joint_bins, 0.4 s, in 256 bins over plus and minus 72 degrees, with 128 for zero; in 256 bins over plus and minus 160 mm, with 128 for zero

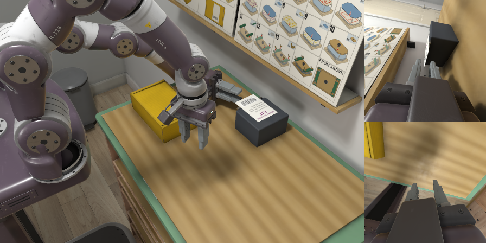R joints 13 5 31 108 0 35 -40, 375 -259 182, 0 0 -100, 46 -89 0, 40. L joints -7 90 10 41 -66 -73 -56, 645 -81 85, 37 -93 0, 1 0 -100, 24. Torso joints 758. Base. Camera 56 -812 814, 34 66 -67, 86 -51 -6

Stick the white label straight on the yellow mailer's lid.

128 128 128 128 128 128 128 108 125 133 124 122 129 132 132 65 128 128 128 128
